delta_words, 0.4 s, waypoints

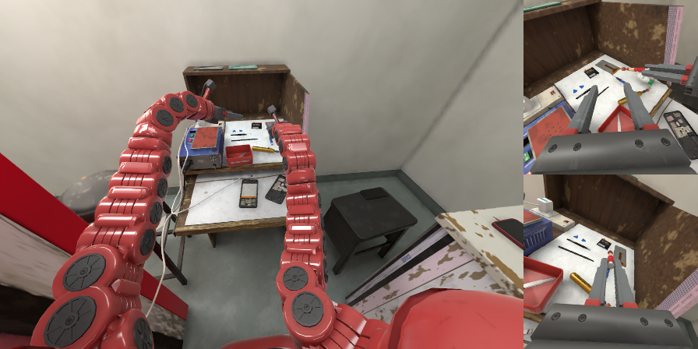R 42 362 719, -19 31 93, 92 -29 28, 12. L -112 306 696, 52 44 73, 81 0 -58, 48. Camera 571, 0 68 74, 100 0 0

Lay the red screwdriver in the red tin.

R right 1 up 7 close 5 L up 7 near 1
